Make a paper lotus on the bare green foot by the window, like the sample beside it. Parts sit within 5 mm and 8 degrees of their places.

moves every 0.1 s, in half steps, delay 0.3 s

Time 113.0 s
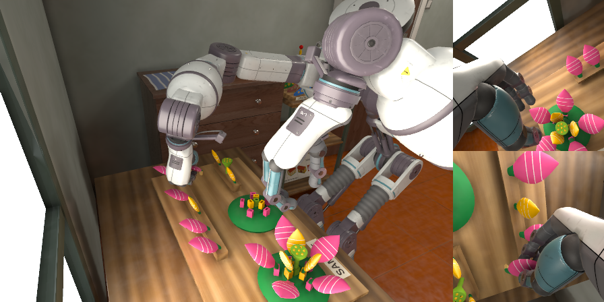C530 R475621433506554584466580451009t522541653i534569654m509571654e496561510 L533579353531594515585466540041t521472654i534412655m509412654e636574346

R615492467500420498500e512480486
R615496467500420498500e514478484
R619502463500420498500e515484478
R623508461500422498500e517494470
R621516457502432498500e521502460
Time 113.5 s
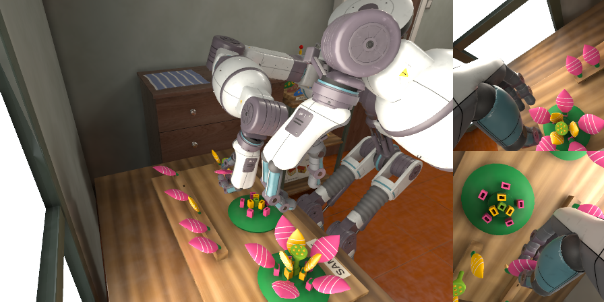C530 R502618423448553567508581441009t522541653i534569654m509571654e498554508 L532579353531594515585466540041t521472654i534412655m509412654e636575346

R613522455502444498500e525508451
R595528456500464498500e525528445
R571532462500484498500e521540450
R541534475500496498500e513544462
R518528486e505540478
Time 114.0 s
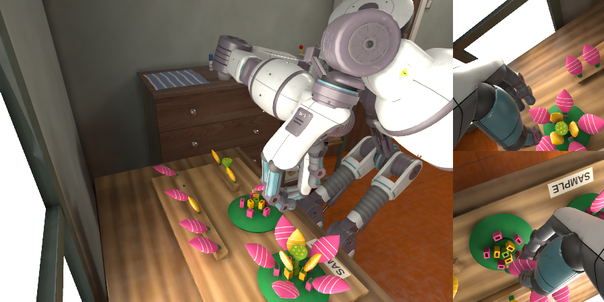C530 R531621410419553525540581457009t522541653i534569654m509571654e503552499 L532579353531594514585466540041t521472654i534412655m509412654e636575346

R504516496e498526494
hold
hold
hold
R500506498
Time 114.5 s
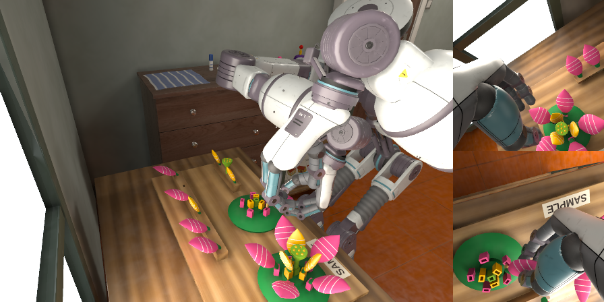C530 R539628406419554522542581459009t522541653i534569654m509571654e506562490 L532579353531594514585466540041t521472654i534412655m509412654e636575346

R498510496498502500500
R498508496
R498504498
R498504498
R498506500
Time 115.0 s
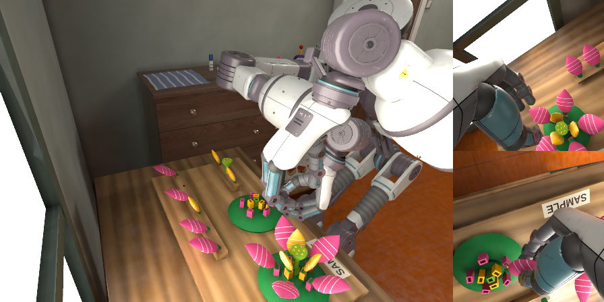C530 R539629405419554522542580458009t522541653i534569654m509571654e506562490 L532579353531594514585466540041t521472654i534412655m509412654e635575346

R498508500
R498512502498500500500
R498514502498500498500e492520506
R500514502498500498500e492530504
R500512500e494538500
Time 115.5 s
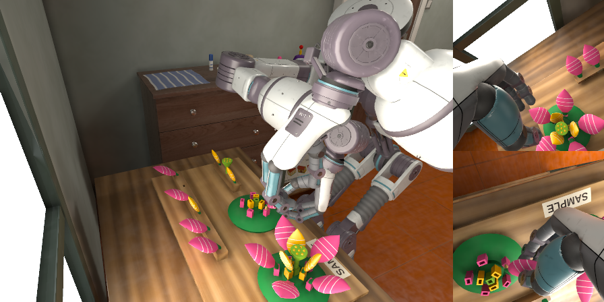C530 R538630405419554522542580457009t522541653i534569654m509571654e506563490 L532579353531594514585466540041t521472654i534412655m509412654e635575346

R500510500e496536498
R500508500
R500502500
hold
hold
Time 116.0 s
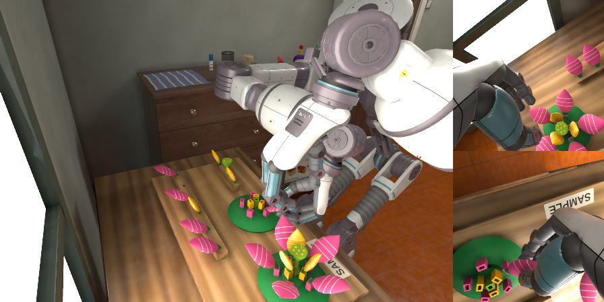C530 R538634405420555522543579456009t522541653i534569654m509571654e505571491 L532579353531594514585466540041t521472654i534412655m509412654e636575346

R500500498t500501500
R502498496
R504496496t500499500i500501500m500501500
R506494496
R508492494t500499500i500502500m500502500
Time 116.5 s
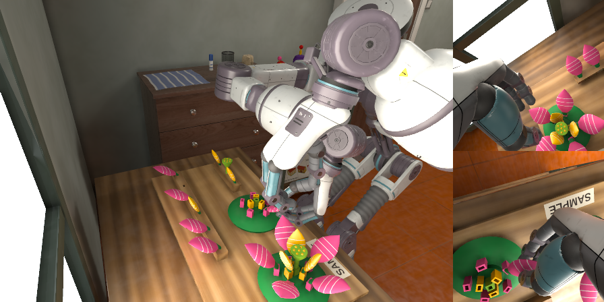C530 R538634405420555522543579456009t521541653i534569654m509571654e505571491 L532579353531594514585466540041t521472654i534412655m509412654e636575346

R510490490t500498500
R512488486t500496500i500507500m500506500
R518482482t500492500i500510500m500509500
R525470473t500490500i500513500m500511500
R529452465t500489500i500512500m500511500
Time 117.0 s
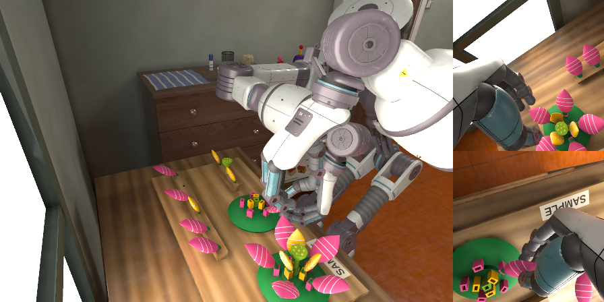C530 R540632403420555522543579456013t521540653i534571654m509573654e506571489 L532579353531594514585466540041t521472654i534412655m509412654e636575346

R523420467500502500500t500493500m500508500e529456473
R503394476498508500500t500497500e524432487 Le502496500
R464392495496526498500e514392518
R424410516494546496500e503388540
R393438530492560496500e483424556
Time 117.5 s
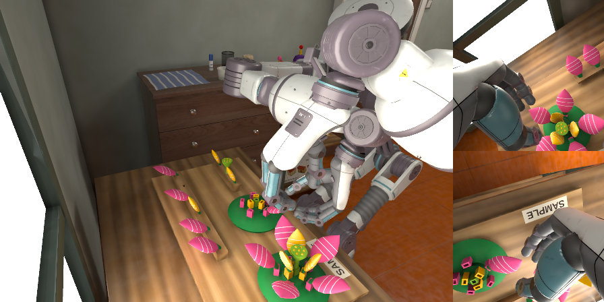C530 R546618396420555523542579456041t521527653i534588654m509588654e512565483 L532579353531594515585466540041t521472654i534412655m509412654e636575346

R379468541490564494500e465478557
R371492547490566496500e455504561
R371504551490566498500e455512561
R375512555490566500500e457516561
R377518557490564500500e459516563
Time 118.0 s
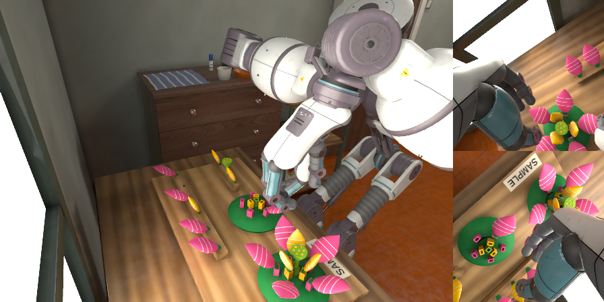C530 R524601403439561551520574436042t521527653i534588654m509589654e510546492 L532579353531594514585466540041t521472654i534412655m509412654e636575346

R379524557490562502500e463518559
R379528557492560504500e467520557
R379532559492558504500e469522553
R379534559492556504500
R381538561492554506500
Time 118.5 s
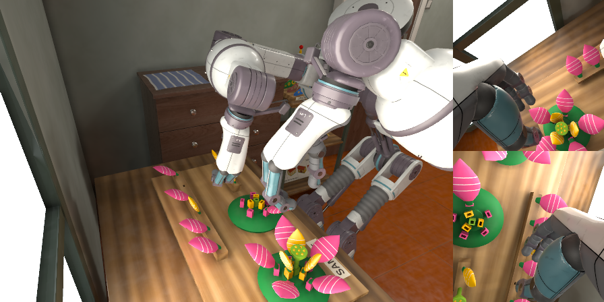C530 R493606418477566571480568430042t521527653i534588654m509589654e499550508 L532579353531594514585466540041t521472654i534412655m509412654e636575346

R385542563492554506500
R387544563494550506500e479528542
R389546563496548506500e485522538
R393548560496542508500
R403550558496536508500
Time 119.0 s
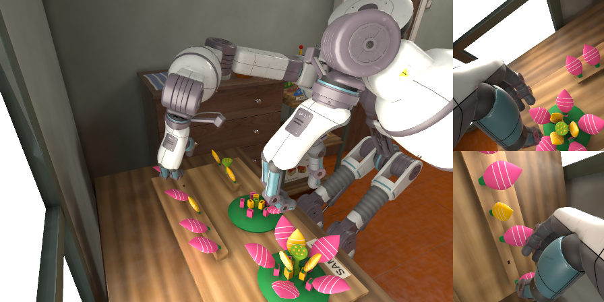C530 R464616434511571570445563445042t521527653i534588654m509589654e492558521 L532579353531594514585466540041t521472654i534412655m509412654e636575346

R419546552498524506500
R439540541500514504500
R463532527e496514512
R480524516e498506512
R492512508
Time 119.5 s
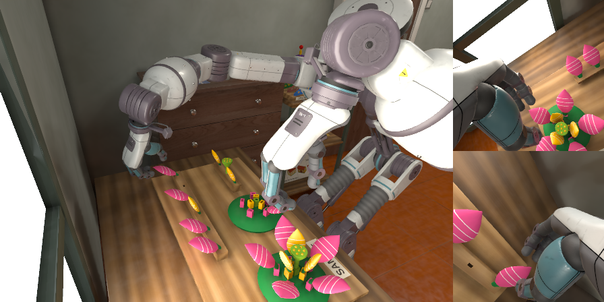C530 R440628449530573561427559465042t521527653i534588654m509589654e488565529 L532579353531594514585466540041t521472654i534412655m509412654e636575346

hold
hold
hold
R512510506506500488500t500503500i500499500m500499500
R526522511511500474500t500506500i500496500m500495500
R534530515513500468500
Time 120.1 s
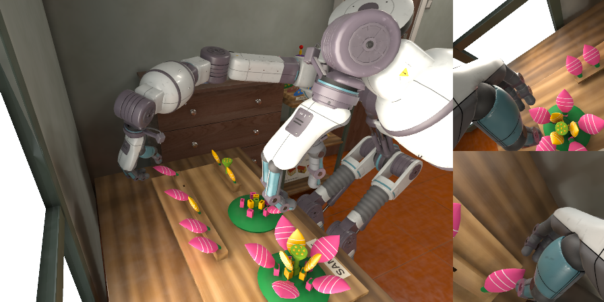C530 R436632452530573561427558465042t521527653i534588654m509589654e487568531 L532579353531594514585466540041t521472654i534412655m509412654e636574346

R534528515515500470500t500505500i500496500m500495500
R528524513513500476500t500504500i500496500m500495500
R522516507510500482500t500504500i500496500m500495500
R512508506504500490500t500504500i500496500m500495500
R506504504502500496500t500504500i500496500m500495500
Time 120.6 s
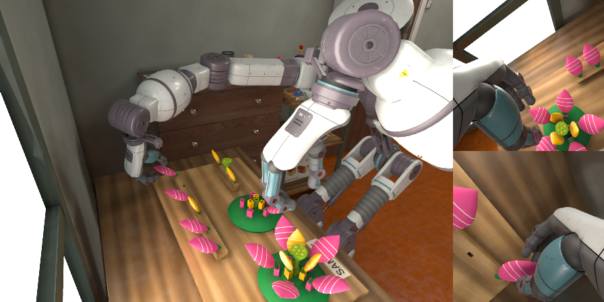C530 R443637455543561567440574471031t521533653i534584654m509584654e488573526 L532579353531594514585466540041t521472654i534412655m509412654e636574346

Rt500504500i500496500m500495500
R500500500t500504500i500496500m500495500
Rt500504500i500496500m500495500
Rt500504500i500496500m500495500
Rt500504500i500496500m500495500
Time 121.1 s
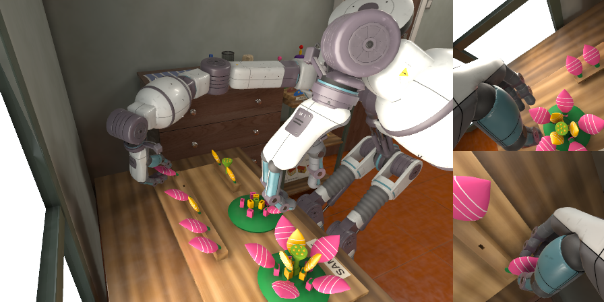C530 R446639457548554570446581475018t522539653i534578654m509576654e488576524 L532579353531594514585466540041t521472654i534412655m509412654e636574346

Rt500499500i500495500m500501500
R498498500i500495500m500501499
R498496498i500495500
R498490498
R500484500t500503499i499501500m500499500
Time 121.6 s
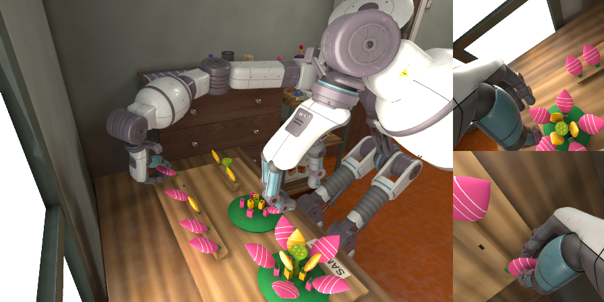C530 R446639457548554570446580475010t522541654i534572655m509571655e488576524 L532579353531594514585466540041t521472654i534412655m509412654e636574346

R500478500e500484498
R500476500e502478500
R500476500e500484496
R500478500t500502500i500499499
R500488500
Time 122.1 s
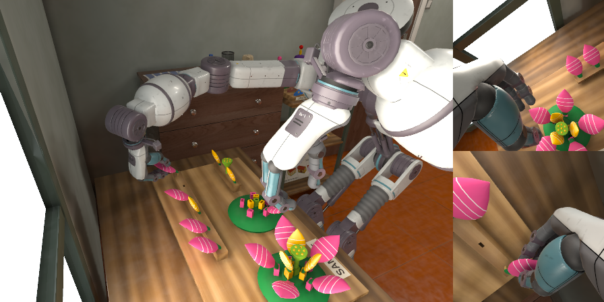C530 R446636457548554570446580475010t521541653i533570655m509572654e489575524 L532579353531594514585466540041t521472654i534412655m509412654e636574346

hold
Ri500499500
hold
R502500500
R512492496500496500500
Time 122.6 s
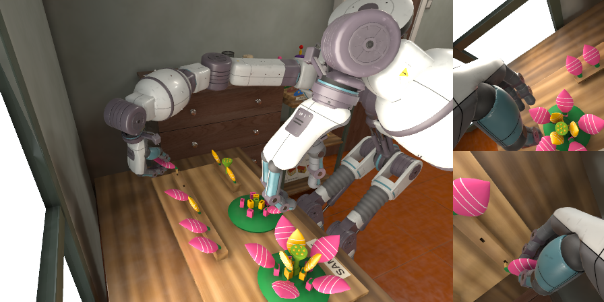C530 R446632457548554570446580475010t521542653i533570654m509572654e489572524 L532579353531594514585466540041t521472654i534412655m509412654e636575346

R526484489500486500500e502474504
R546480481500466500500e504454502
R563478475500446500500e504452506
R577482470500430500500e502464510
R579484472500424500500e500466512
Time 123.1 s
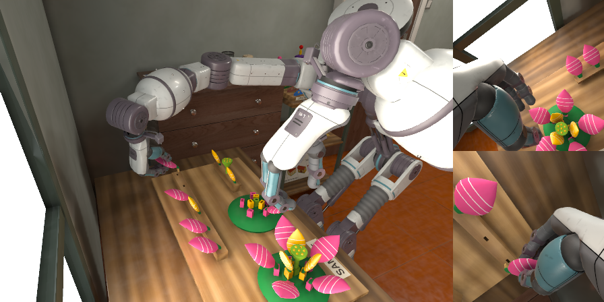C530 R448631456545554572447580472009t521542653i533570655m509572654e489570524 L532579353531594514585466540041t521472654i534412655m509412654e636575346

R579484474500422498500
R580488478502422498500
R578484478500420500500e502470514
R578488480500420500500e502470518
R578488482500422498500e500476520
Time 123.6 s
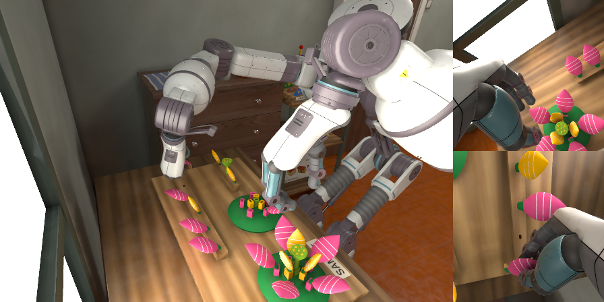C530 R465626449496553585472581448009t521542653i533570655m509572654e490560527 L532579353531594515585466540041t521472654i534412655m509412654e636575346

R576492486500422498500e499482524
R572490488500422498500
R572492490500422498500
R572492488500422498500e491510532
R572494490500422500500
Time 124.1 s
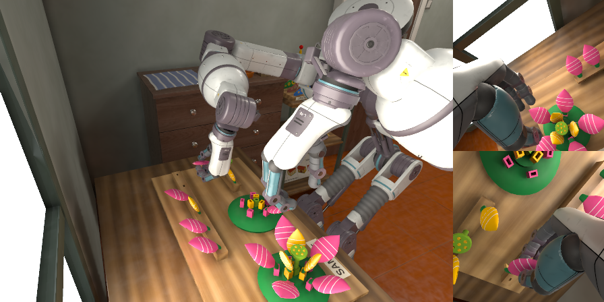C530 R483623443440553560513581443009t521542653i533570655m509572654e490553532 L532579353531594515585466540041t521472654i534412655m509412654e636574346

R572496490500422500500
R570494492500422500500
R570496490500420498500e493504542
R570498492500420498500
R574500490500420498500
